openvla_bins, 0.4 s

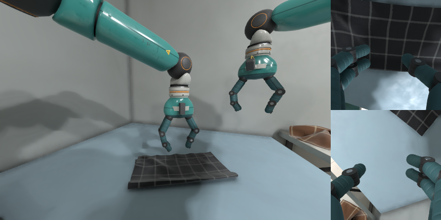R 274 -10 348, 1 99 13, -71 -9 70, 59, tips 0 -39 146, 12 38 147, -12 38 147. L 41 107 347, 1 99 14, 99 -3 14, 46, tips 0 32 145, 12 -31 146, -12 -31 147. Base. Head -5 8. Camera 197, 0 -99 -14

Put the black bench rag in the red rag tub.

128 128 128 128 128 128 121 128 128 128 128 128 128 128 128 128 129 163 132 129 130 128 93 128 128 128 128 128 128 128 128 128 128 128 128 128 128
